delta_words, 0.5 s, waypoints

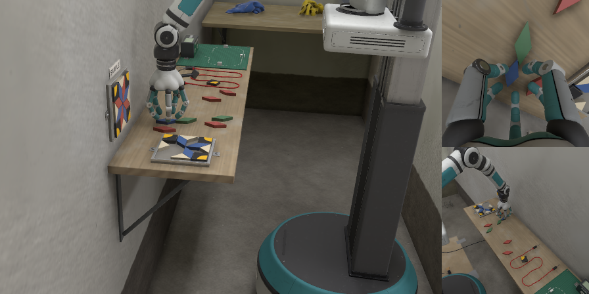R -147 609 1469, 0 100 0, -42 0 -91, 51, tips 0 -33 147, 31 -10 146, 20 27 147, -20 27 147, -32 -10 146. Base. Camera 645, 2 44 90, 100 -4 0

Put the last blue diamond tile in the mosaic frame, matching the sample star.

R right 1 down 20 cw 1 close 1t500500500i500500500m500499500r500500500l501500500 B500500500
